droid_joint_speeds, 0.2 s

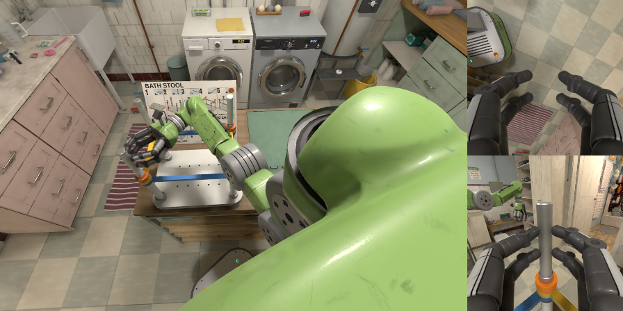R joints 8 0 75 13 144 -142 53, 501 -18 324, -21 98 -1, 98 21 0, 15, tips 18 -14 146, 18 16 148, -18 17 148, -18 -14 146. L joints 78 -25 88 46 52 -138 -130, 163 584 162, 0 0 -100, 26 97 0, 34, tips 18 25 146, 18 -25 146, -18 -25 147, -18 25 147. Torso joints 805. Base. Head -40 57. Camera 86 -45 798, 41 -35 -84, -65 -76 0

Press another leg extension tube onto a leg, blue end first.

[0.01, 0.00, 0.00, 0.00, 0.01, -0.01, 0.01, 0.89, 0.000, 0.000, 0.000, 0.000, -0.021, -0.009, 0.000, -0.023, -0.009, 0.000, 0.000, 0.000, 0.00, -0.02, 0.01, 0.01, 0.00, 0.00, 0.00, 0.73, 0.000, 0.000, 0.000, 0.000, 0.000, 0.000, 0.000, 0.000, 0.000, 0.000, 0.000, 0.000, 0.000, 0.000, 0.000, 0.00, 0.00, 0.00]
